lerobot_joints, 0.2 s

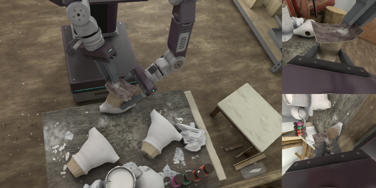R joints -11 37 122 107 15 -45, 468 -42 632, 36 32 -88, -65 -59 -48, 26. L joints 3 80 86 95 60 -164, 498 -17 531, 23 -85 -48, -96 -26 1, 74. Torso joints 409. Camera 924 -168 1341, -45 26 -85, 26 95 15
{"right_j1.pos": -11.1, "right_j2.pos": 36.8, "right_j3.pos": 122.2, "right_j4.pos": 106.9, "right_j5.pos": 14.9, "right_j6.pos": -45.5, "right_grip.pos": 23, "left_j1.pos": 2.5, "left_j2.pos": 80.0, "left_j3.pos": 86.5, "left_j4.pos": 94.9, "left_j5.pos": 59.5, "left_j6.pos": -164.1, "left_grip.pos": 68, "t1.pos": 408.9}

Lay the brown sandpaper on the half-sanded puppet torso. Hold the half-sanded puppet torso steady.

{"right_j1.pos": -10.8, "right_j2.pos": 35.5, "right_j3.pos": 123.1, "right_j4.pos": 104.8, "right_j5.pos": 14.9, "right_j6.pos": -43.5, "right_grip.pos": 23, "left_j1.pos": 2.4, "left_j2.pos": 80.2, "left_j3.pos": 86.5, "left_j4.pos": 95.4, "left_j5.pos": 59.0, "left_j6.pos": -164.8, "left_grip.pos": 59, "t1.pos": 408.7}
